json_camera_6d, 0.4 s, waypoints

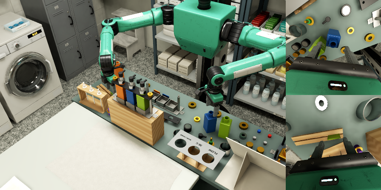R -189 -30 1727, 7 76 64, 61 48 -63, 60. L 346 69 1439, 7 76 65, -25 -62 74, 72. Base. Camera 1162, -7 -76 -65
{"right": {"position": [-0.189, -0.030, 1.727], "rotation": [0.786, -0.440, 0.434, 0.614, 0.476, -0.630], "gripper": 0.060}, "left": {"position": [0.346, 0.069, 1.439], "rotation": [-0.967, 0.212, -0.144, -0.247, -0.620, 0.745], "gripper": 0.072}, "base": [0.000, 0.000, 0.000]}

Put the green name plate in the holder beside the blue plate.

{"right": {"position": [-0.184, -0.008, 1.744], "rotation": [0.786, -0.440, 0.434, 0.614, 0.476, -0.630], "gripper": 0.060}, "left": {"position": [0.346, 0.069, 1.439], "rotation": [-0.967, 0.212, -0.144, -0.247, -0.620, 0.745], "gripper": 0.072}, "base": [0.000, 0.000, 0.000]}
